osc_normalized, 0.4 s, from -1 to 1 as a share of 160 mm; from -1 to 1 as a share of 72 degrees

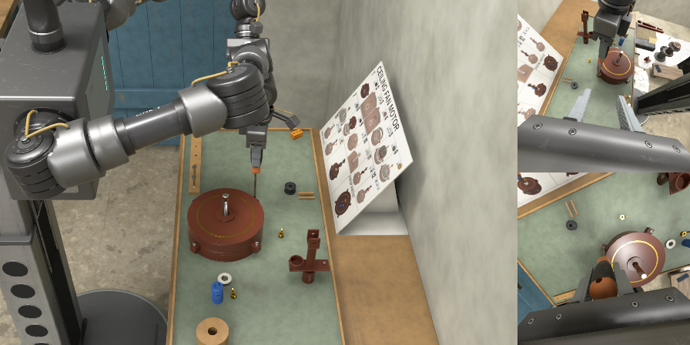R 481 59 210, 0 0 -100, -12 -99 0, 33. L 462 244 289, 1 -71 -71, -100 -1 0, 46. Base. Camera 405 -1148 1294, 5 73 -69, 100 -4 4

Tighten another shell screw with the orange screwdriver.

[0.000, 0.003, 0.000, 0.000, -0.001, -0.714, 0.99, 0.000, 0.000, 0.000, 0.000, 0.000, 0.000, 0.16, 0.000, 0.000, 0.000]
